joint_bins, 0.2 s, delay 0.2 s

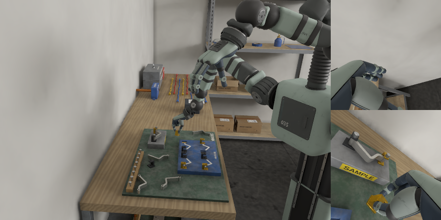R joints 152 53 -51 112 -6 27 -10, 296 -600 932, 7 2 -100, 52 -86 2, 4, tips 13 28 104, 14 52 105, 5 37 53, -8 35 47. L joints 156 -9 28 54 42 -60 -17, 567 57 1415, 0 0 -100, -100 0 0, 81, tips 13 10 103, 18 -89 104, 3 -89 105, -11 -90 102. Torso joints 827. Base. Camera 951 604 1613, -40 -84 -38, -90 43 2

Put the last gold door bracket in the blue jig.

126 128 145 133 162 130 173 0 128 128 128 128 128 128 128 128 128 128 128 128 128 128 128 128 128 128 128 255 128 128 128 128 128 128 128 128 128 128 128 128 128 128 128 128
